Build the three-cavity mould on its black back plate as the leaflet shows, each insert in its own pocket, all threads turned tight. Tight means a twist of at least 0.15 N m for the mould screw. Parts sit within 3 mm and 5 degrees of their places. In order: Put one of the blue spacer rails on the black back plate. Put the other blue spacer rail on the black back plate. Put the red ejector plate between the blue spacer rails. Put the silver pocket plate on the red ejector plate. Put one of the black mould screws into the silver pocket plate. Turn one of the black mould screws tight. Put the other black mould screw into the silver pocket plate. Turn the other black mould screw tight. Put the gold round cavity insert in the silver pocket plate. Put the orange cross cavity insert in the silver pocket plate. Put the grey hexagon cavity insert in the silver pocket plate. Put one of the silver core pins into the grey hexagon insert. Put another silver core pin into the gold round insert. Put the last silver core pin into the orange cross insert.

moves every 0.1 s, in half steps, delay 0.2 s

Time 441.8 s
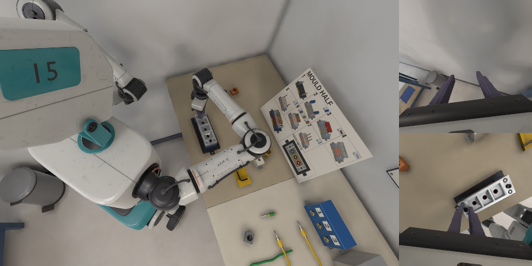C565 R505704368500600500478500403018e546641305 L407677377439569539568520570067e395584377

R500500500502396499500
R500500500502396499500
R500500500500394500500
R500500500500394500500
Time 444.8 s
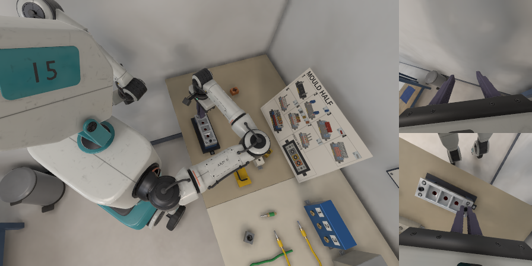C565 R505704368500600500458500591010e546643305 L407677377439569539568520570067e395584376

R500500500500606500500
R500500500500606500500e500494500 Le499500498
R500500500500604500500
R500500500500602500500
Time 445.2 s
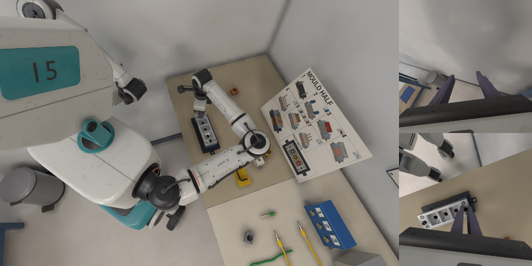C565 R505704367500600500536500593010e546642305 L407677377439569539568520570067e395584376

R501500502500592500500
R501500502500578500500
R501500502500564500500
R501500502500554500500
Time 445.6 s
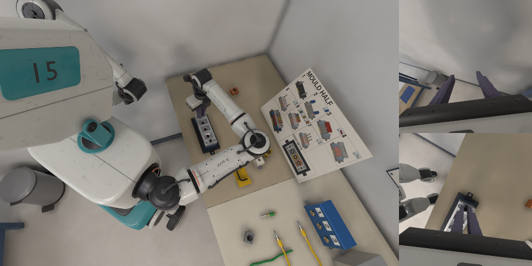C565 R505704367500600500589500545011e546642305 L407677377439569539568520570067e395584376

R501500502500544500500
R501500502502536499500
R501500502502526499500
R501500502500518500500
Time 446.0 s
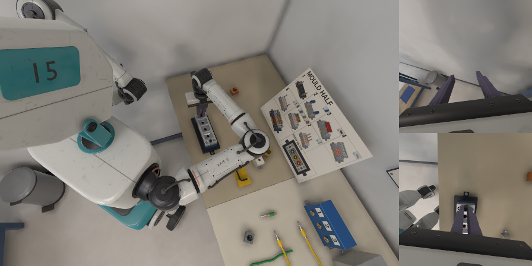C565 R505704367500600500598500518011e546642305 L407677377439569539568520570067e395584376

R501500502500510500500
hold
hold
R501500502500506500500
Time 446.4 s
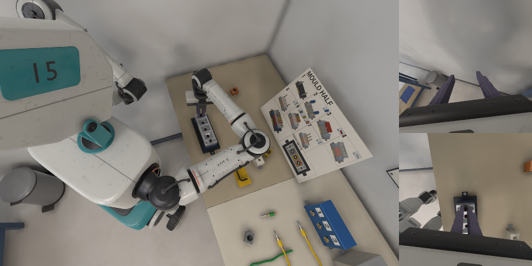C565 R505704367500600500599500510011e546642305 L407677377439569539568520570067e395584376

R501500502500510500500
R501500502502512499500
R501500502502512499500
R501500502500510500500
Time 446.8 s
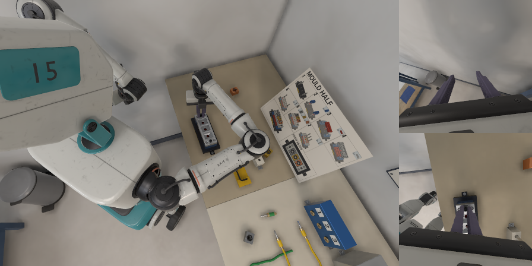C565 R505704367500600500600500504011e546642305 L407677377439569539568520570067e395584376

R501500502500510500500
R501500502500508500500
R501500502502506499500
R501500502502506499500
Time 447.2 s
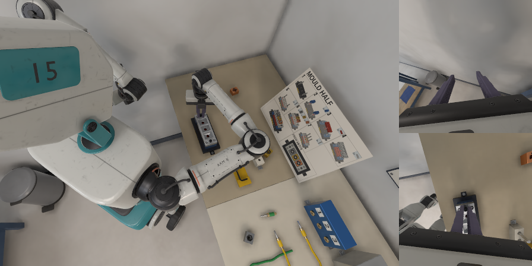C565 R505704367500600500600500498011e546642305 L407677377439569539568520570067e395584376

R501500502500508500500
hold
hold
hold
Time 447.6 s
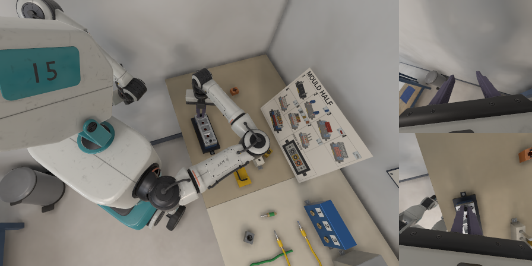C565 R505704367500600500600500494011e546643305 L407677377439569539568520570067e395584376

R501500502502504499500e501492497
hold
R501500502500504500500
R501500502500504500500
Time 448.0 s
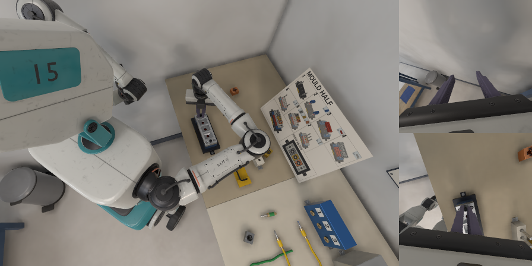C565 R505704367500600500600500492011e546642305 L407677377439569539568520570067e395584376

hold
hold
R501500502500502500500
R501500502500504500500
hold
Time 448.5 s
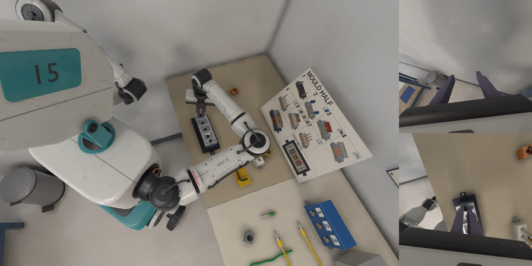C565 R505704367500600500600500491011e546642305 L407677377439569539568520570067e395584376

hold
R501500502502502499500
hold
R501500502500502500500
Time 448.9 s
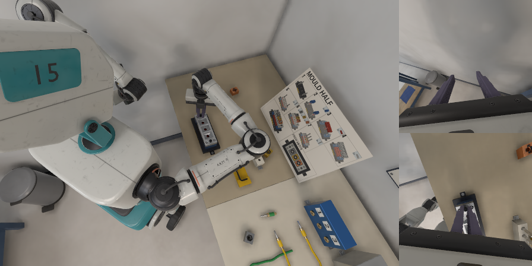C565 R505704367500600500599500489011e546642305 L407677377439569539568520570067e395584376

hold
R501500502500502500500
R501500502502504499500
hold
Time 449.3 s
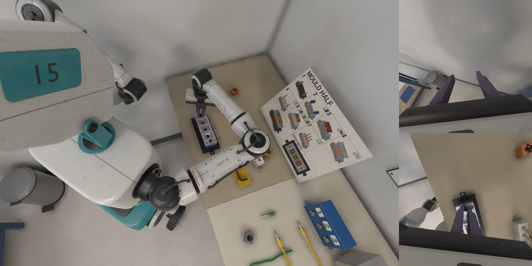C565 R505704367500600500599500488011e546642305 L407677377439569539568520570067e395584376

hold
R501500502500502500500
hold
R501500502500502500500
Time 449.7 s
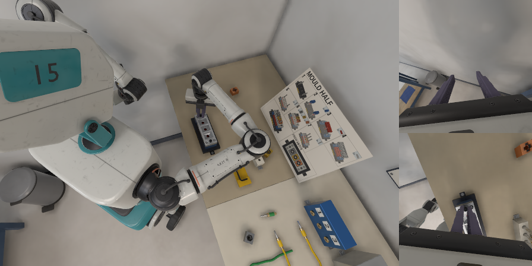C565 R505704367500600500599500486011e546642305 L407677377439569539568520570067e395584376

hold
R501500502500502500500
hold
R501500502502502499500
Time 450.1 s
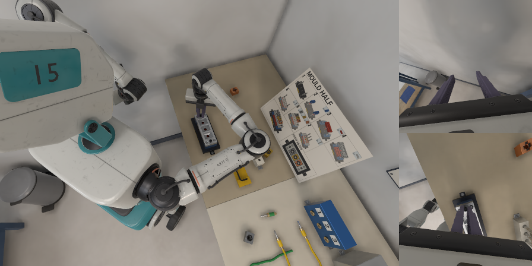C565 R505704367500600500599500485011e546642305 L407677377439569539568520570067e395584376

R501500502502504499500
hold
hold
R501500502500502500500
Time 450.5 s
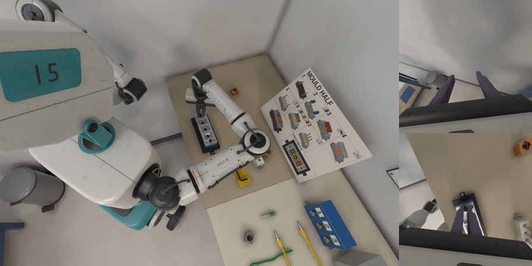C565 R505704367500600500599500483011e546642305 L407677377439569539568520570067e395584376

hold
R501500502500502500500
hold
R501500502500502500500
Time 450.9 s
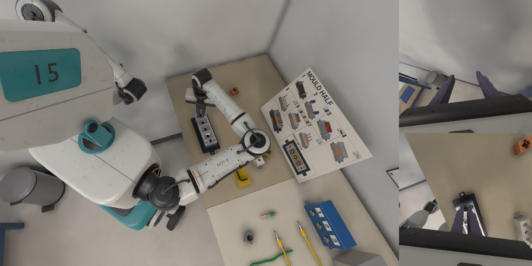C565 R505704367500600500598500482011e546642305 L407677377439569539568520570067e395584376

hold
R501500502502502499500
hold
R501500502500502500500
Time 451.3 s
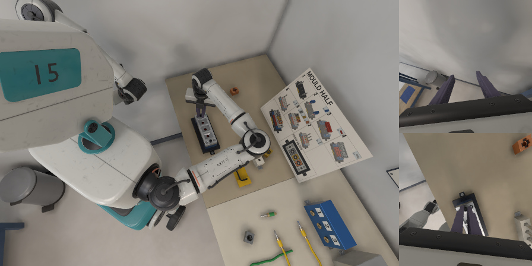C565 R505704367500600500598500481011e546642305 L407677377439569539568520570067e395584376

R501500502500504500500
hold
hold
R501500502500502500500
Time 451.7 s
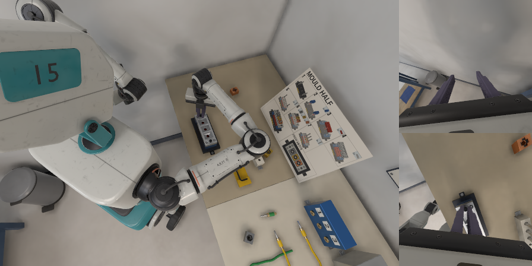C565 R505704367500600500598500480011e546642305 L407677377439569539568520570067e395584376

hold
R501500502500502500500
hold
R501500502502502499500
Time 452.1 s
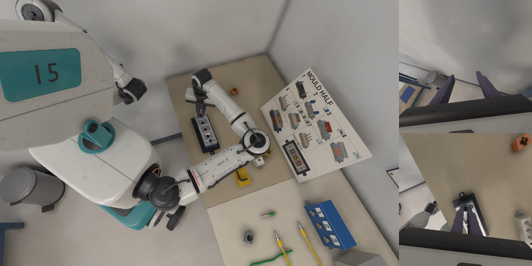C565 R505704367500600500598500479011e546642305 L407677377439569539568520570067e395584376

R501500502502504499500
hold
hold
R501500502500502500500
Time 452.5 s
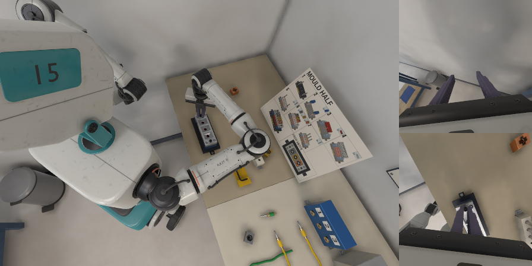C565 R505704367500600500597500477011e546642305 L407677377439569539568520570067e395584376

hold
R501500502500504500500
hold
R501500502500504500500
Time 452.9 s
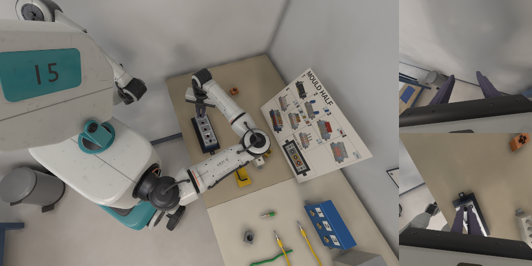C565 R505704367500600500597500475011e546642305 L407677377439569539568520570067e395584376

hold
R501500502502504499500
hold
hold
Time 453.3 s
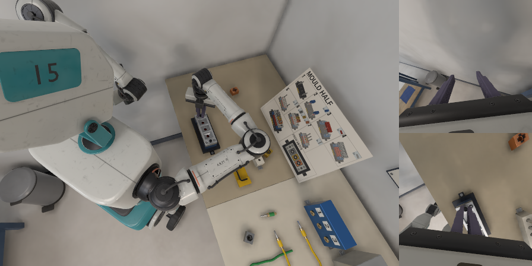C565 R505704367500600500597500474011e546642305 L407677377439569539568520570067e395584376

R501500502500502500500
hold
R501500502500502500500
R501500502500504500500
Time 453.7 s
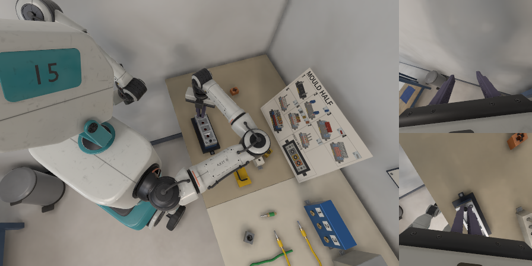C565 R505704367500600500596500472011e546642305 L407677377439569539568520570067e395584376

hold
hold
R501500502502502499500
hold
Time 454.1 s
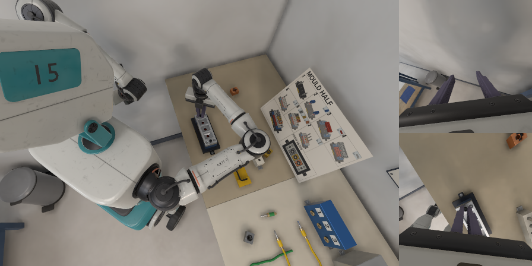C565 R505704367500600500596500471011e546642305 L407677377439569539568520570067e395584376

R501500502500502500500
R501500502500504500500
hold
hold
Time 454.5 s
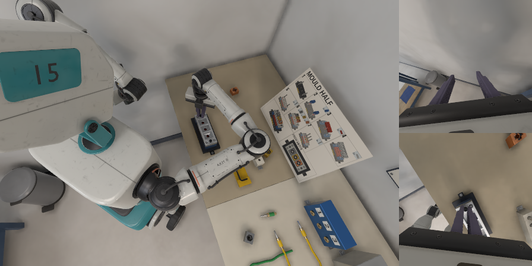C565 R505704367500600500595500469011e546642305 L407677377439569539568520570067e395584376

R501500502500502500500
hold
R501500502500504500500
hold
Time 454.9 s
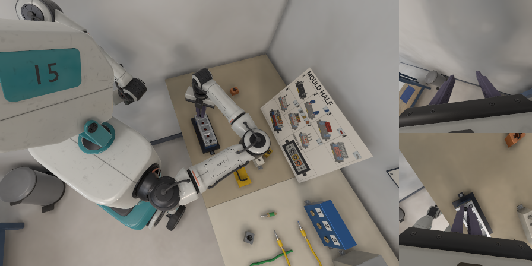C565 R505704367500600500595500468011e546642305 L407677377439569539568520570067e395584376

hold
R501500502502502499500
hold
R501500502500502500500
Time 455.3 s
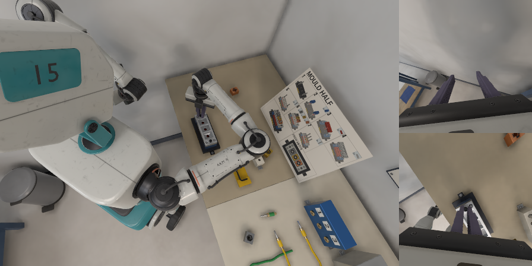C565 R505704367500600500594500467011e546642305 L407677377439569539568520570067e395584376

R501500502500504500500
hold
hold
R501500502502502499500
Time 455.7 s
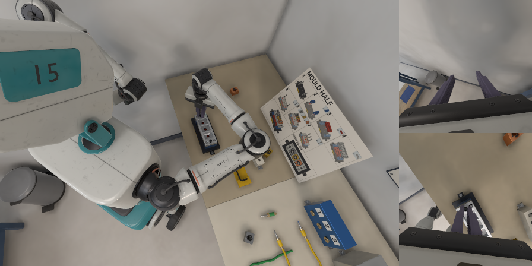C565 R505704367500600500594500465011e546642305 L407677377439569539568520570067e395584376

hold
R501500502500502500500
R501500502500504500500
hold
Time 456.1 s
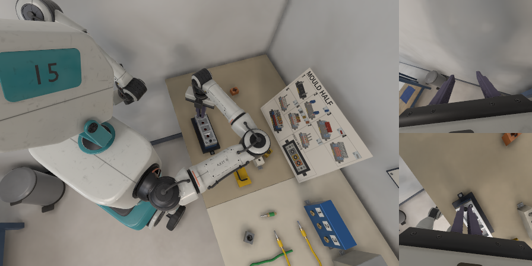C565 R505704367500600500593500464011e546642305 L407677377439569539568520570067e395584376

hold
R501500502500502500500
hold
R501500502502504499500
hold
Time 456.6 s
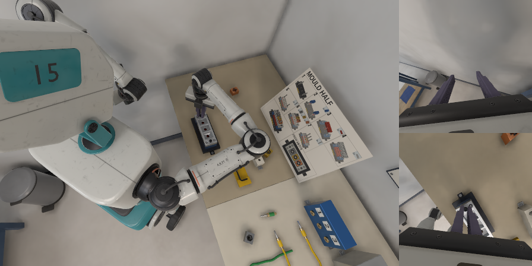C565 R505704367500600500593500463011e546642305 L407677377439569539568520570067e395584376

hold
R501500502500502500500
hold
R501500502500502500500
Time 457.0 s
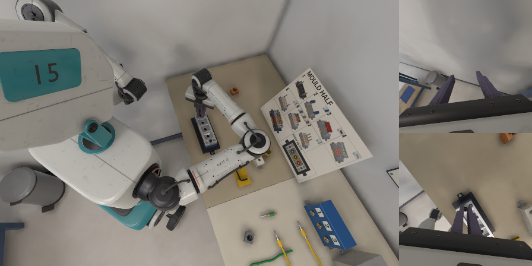C565 R505704367500600500592500461011e546642305 L407677377439569539568520570067e395584376

hold
R501500502500502500500
hold
hold
R501500502502502499500
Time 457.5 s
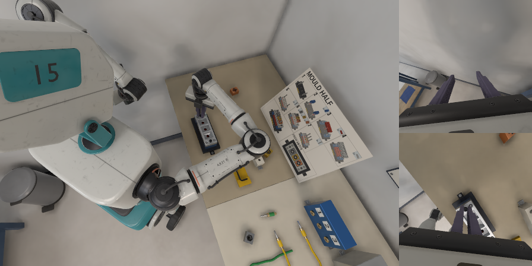C565 R505704367500600500592500460011e546642305 L407677377439569539568520570067e395584376

hold
R501500502500502500500
R501500502500504500500
hold
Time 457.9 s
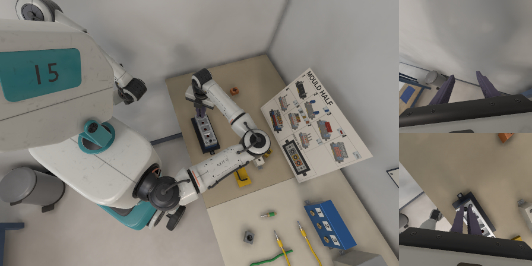C565 R505704367500600500591500459011e546642305 L407677377439569539568520570067e395584376

hold
R501500502500502500500
hold
R501500502500502500500
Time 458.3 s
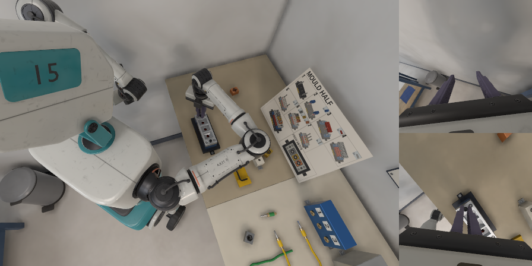C565 R505704367500600500591500458011e546642305 L407677377439569539568520570067e395584376

hold
R501500502502504499500
hold
hold
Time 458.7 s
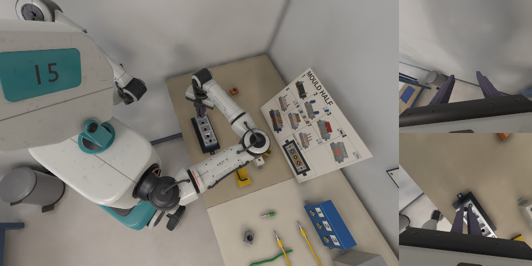C565 R505704367500600500590500457011e546642305 L407677377439569539568520570067e395584376

R501500502500502500500
hold
R501500502500502500500
hold
